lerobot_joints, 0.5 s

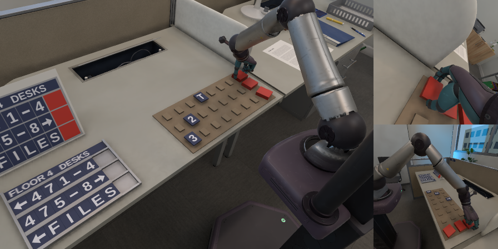R joints 5 58 -4 77 131 -42 -75, 644 -182 28, -1 0 -100, 24 -97 0, 56, tips 15 12 124, 23 83 125, 6 83 125, -10 41 63, -21 39 56. Torso joints 629. Base. Camera -141 657 794, 56 -41 -72, -49 -86 10
{"j1.pos": 5.2, "j2.pos": 57.8, "j3.pos": -4.5, "j4.pos": 76.5, "j5.pos": 131.5, "j6.pos": -42.3, "j7.pos": -75.2, "grip.pos": 58, "thumb_x.pos": 15.3, "thumb_y.pos": 11.6, "thumb_z.pos": 124.4, "index_x.pos": 23.2, "index_y.pos": 82.7, "index_z.pos": 125.3, "middle_x.pos": 6.0, "middle_y.pos": 82.8, "middle_z.pos": 125.2, "ring_x.pos": -9.6, "ring_y.pos": 40.6, "ring_z.pos": 62.7, "little_x.pos": -20.9, "little_y.pos": 39.2, "little_z.pos": 56.5, "t1.pos": 628.8, "forward.pos": 0.0, "left.pos": 0.0, "turn_left.pos": 0.0}

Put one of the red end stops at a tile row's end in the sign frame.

{"j1.pos": 4.2, "j2.pos": 54.3, "j3.pos": -4.8, "j4.pos": 79.2, "j5.pos": 131.9, "j6.pos": -41.8, "j7.pos": -77.6, "grip.pos": 44, "thumb_x.pos": 15.4, "thumb_y.pos": 22.9, "thumb_z.pos": 123.6, "index_x.pos": 23.5, "index_y.pos": 75.7, "index_z.pos": 125.4, "middle_x.pos": 6.4, "middle_y.pos": 75.8, "middle_z.pos": 124.2, "ring_x.pos": -9.5, "ring_y.pos": 41.6, "ring_z.pos": 57.1, "little_x.pos": -20.6, "little_y.pos": 40.0, "little_z.pos": 52.4, "t1.pos": 630.2, "forward.pos": -0.1, "left.pos": -0.1, "turn_left.pos": 0.0}
